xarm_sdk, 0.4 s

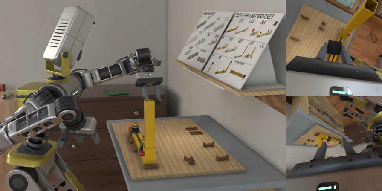R 264 -388 989, 13 71 -70, -98 18 0, 51. L 451 -26 1045, 25 -48 -84, -89 -46 0, 41. Base. Camera 603 -1710 1431, -11 97 -21, 99 11 -1
right.set_servo_cartesian([263.6, -388.1, 988.6, -179.8, 45.8, -100.0])
right.set_gripper_position(394)
left.set_servo_cartesian([451.3, -26.4, 1045.3, 179.9, -32.7, -62.5])
left.set_gripper_position(317)
base.move(0.0, 0.0, 0.0)

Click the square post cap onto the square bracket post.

right.set_servo_cartesian([263.6, -388.2, 988.7, -179.8, 45.8, -100.0])
left.set_servo_cartesian([447.7, -111.5, 1087.4, 179.9, -32.8, -70.8])
left.set_gripper_position(240)
base.move(0.1, 0.1, 0.0)
